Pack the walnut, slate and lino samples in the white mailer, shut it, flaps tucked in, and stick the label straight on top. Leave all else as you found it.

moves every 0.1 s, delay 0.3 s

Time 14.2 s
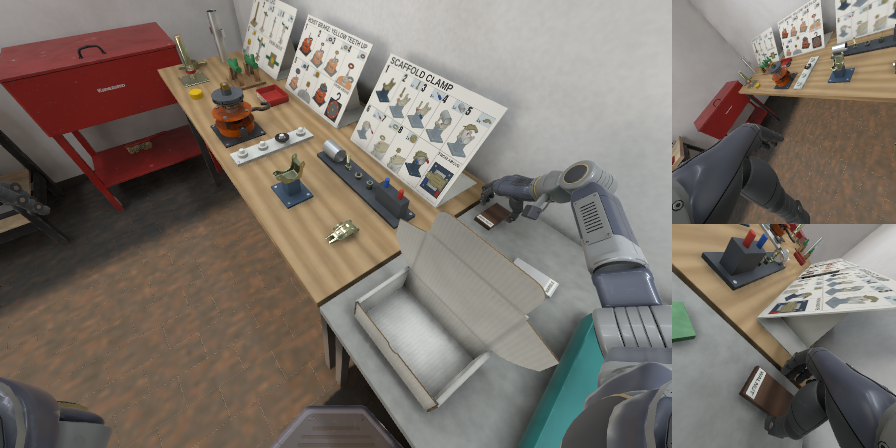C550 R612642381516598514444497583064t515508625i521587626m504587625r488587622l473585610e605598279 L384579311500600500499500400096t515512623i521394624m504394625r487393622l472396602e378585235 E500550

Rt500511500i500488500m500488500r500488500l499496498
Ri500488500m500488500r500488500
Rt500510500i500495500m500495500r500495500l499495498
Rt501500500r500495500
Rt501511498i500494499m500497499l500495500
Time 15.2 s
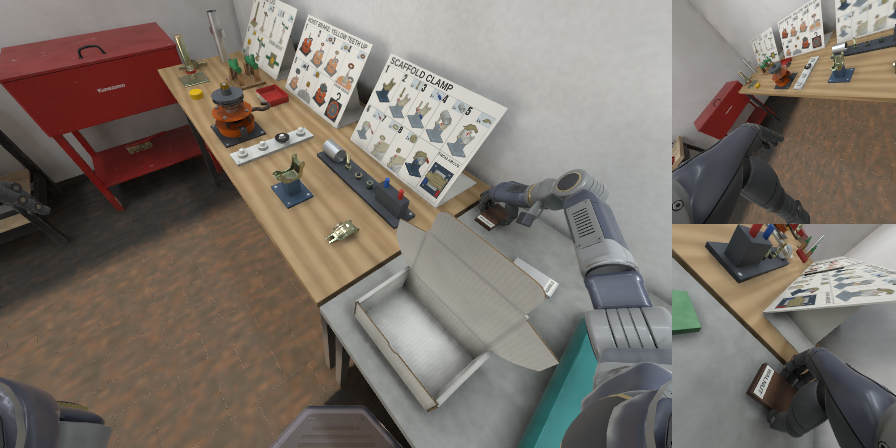C550 R613648381516598514444497583046t515516624i521576625m504577625r488573622l472575609e603599279 L384579312500600500499500400096t515512623i521394624m504394625r487393622l472396602e378585235 E500550

R500481499t501526494i500482497m501489498r500495499 L518508519500508498500t500487500i500511500m500512500r500512500l501509504
R498474497500499500500t501524495i500484497m501490498e508491498 L526511528500512497500t500497500i500501500m500501500r500506500
R492472490500495500500t500522495i500487497m501492498 L531514533500514496500t500487500i500506500m500504500r500506500l500506502
R485473481500492500500t500519496i500489498m500493498r500497499 L533515535500515495500t500498500i500500499m500501500r500504500l500504501
R475477471500488500500t499516497i500490498m500494498 L534515535500515495500t500488500i500505500m500504500
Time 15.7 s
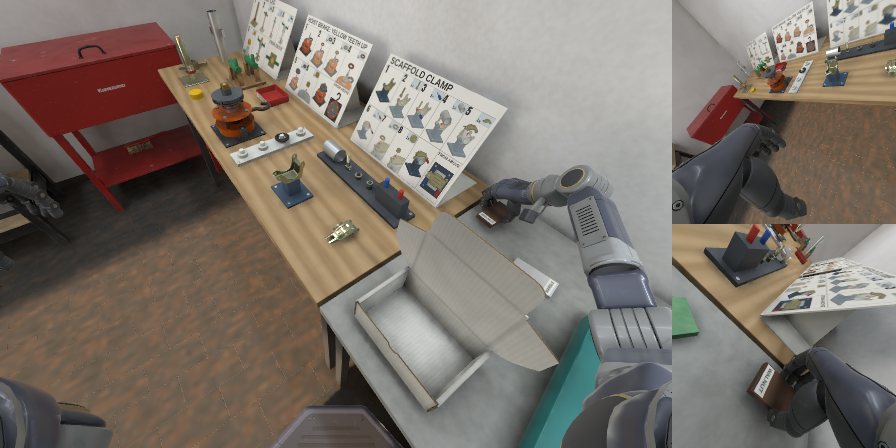C550 R612643381516598514444497583044t515517624i520576625m504576625r487571622l472571609e604599279 L389581316502600500492500400076t515499624i521409626m504407625r488407622l472405607e378586239 E500550

R469480463500484500500r500498499 L534515535500515496500t500501500i500502500m500503500e505503531
R466481459500482500500t499518497 L534515535501515496500t500494500i500505500m500502500e507501532
R466482459499481500500t500521497i500489499 L534515535501515495500t500504500i500501500m500502500e509502533
R467484461499482501500t500522496i500489498m500493499 L532515533500514495500i500499500m500502500
R470485465499484501500i500488498e502503487 L528513530500512496500
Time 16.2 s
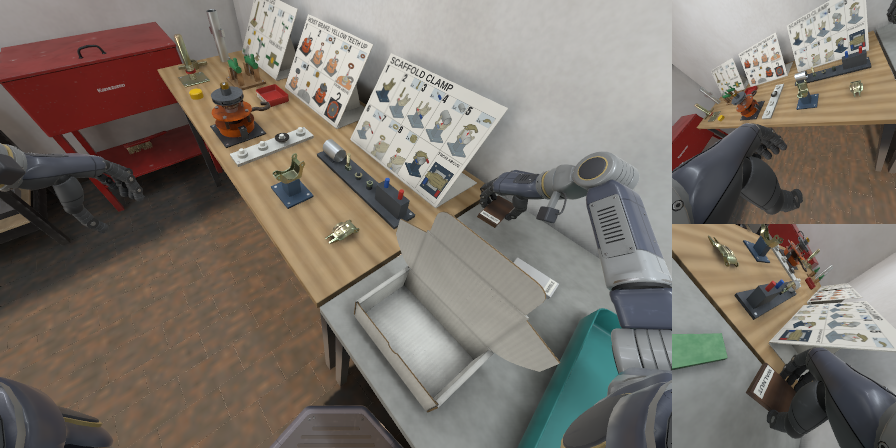C550 R602630369514598517430497571045t515515624i521575625m504575625r487571622l472571609e608600270 L408590336510599497464500407061t515488625i521413625m504411625r488413622l472411609e380589256 E500550

R477488474499488500500t500520496 L520508522501509498500
R486493483500492500500 L512505512501505499500
R493497491500496501500t500519496i500490498m501494498 L506502504501502499500
hold
Rt500518497r500498500
